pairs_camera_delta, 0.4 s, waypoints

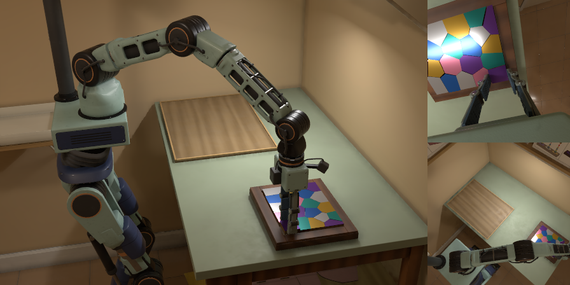R 200 207 1420, 3 88 48, 22 46 -86, 45. Base. Camera 907, -3 -88 -47

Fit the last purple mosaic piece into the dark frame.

position x=+0 y=-1 z=-1 grip=+15 | base forward=+0 left=+0 turn_left=+0.0
